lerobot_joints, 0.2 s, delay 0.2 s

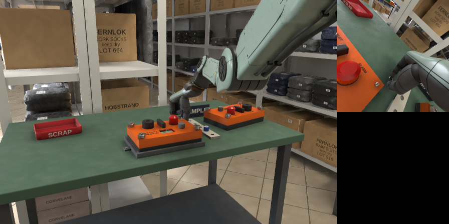R joints 15 51 39 25 -62 -45, 841 -110 22, -1 0 -100, 92 39 0, 6, tips 20 38 148, 21 73 150, 8 54 76, -14 52 67. Torso joints 661. Base. Camera -110 280 367, 90 -32 -28, -34 -94 0
{"j1.pos": 15.1, "j2.pos": 50.9, "j3.pos": 39.1, "j4.pos": 24.9, "j5.pos": -62.1, "j6.pos": -44.5, "grip.pos": 6, "thumb_x.pos": 19.9, "thumb_y.pos": 38.3, "thumb_z.pos": 148.2, "index_x.pos": 21.0, "index_y.pos": 73.3, "index_z.pos": 150.2, "middle_x.pos": 8.4, "middle_y.pos": 54.3, "middle_z.pos": 76.1, "ring_x.pos": -13.9, "ring_y.pos": 52.1, "ring_z.pos": 67.4, "t1.pos": 661.0, "forward.pos": 0.0, "left.pos": 0.0, "turn_left.pos": 0.0}

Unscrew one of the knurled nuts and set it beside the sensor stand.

{"j1.pos": 15.0, "j2.pos": 50.9, "j3.pos": 39.1, "j4.pos": 24.9, "j5.pos": -61.9, "j6.pos": -44.6, "grip.pos": 7, "thumb_x.pos": 19.9, "thumb_y.pos": 37.3, "thumb_z.pos": 147.9, "index_x.pos": 21.0, "index_y.pos": 74.3, "index_z.pos": 150.2, "middle_x.pos": 8.4, "middle_y.pos": 54.4, "middle_z.pos": 76.0, "ring_x.pos": -13.9, "ring_y.pos": 52.1, "ring_z.pos": 67.3, "t1.pos": 661.0, "forward.pos": 0.0, "left.pos": 0.0, "turn_left.pos": 0.0}
